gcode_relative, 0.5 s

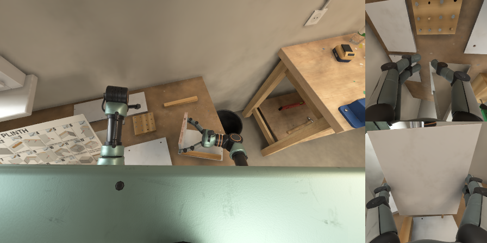R 366 -6 144, 17 98 -1, 98 -17 1, 126, tips 0 -81 142, 12 81 142, -12 81 143. L 461 304 149, 14 28 -95, -97 -13 -19, 19, tips 0 19 146, 12 -18 146, -12 -18 146. Base. Camera 113 1 830, 42 0 -91, 1 -100 0

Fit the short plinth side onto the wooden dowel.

T1 G91 G1 X1.8 Y4.3 Z-12.3 A0.8 B-0.7 C0.5 S126.1
T2 G91 G1 X0.0 Y0.0 Z0.0 A0.0 B0.0 C0.0 S20.0
